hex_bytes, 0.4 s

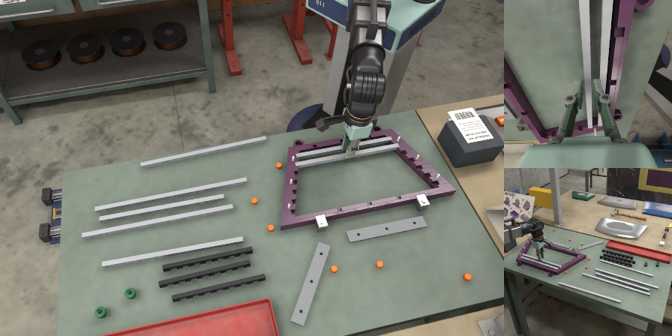R 256 914 693, 0 100 0, -22 0 98, 16. Base. Camera 965, -1 82 57, 100 1 0

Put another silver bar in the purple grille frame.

B937AA6EC800800800BF6800800800
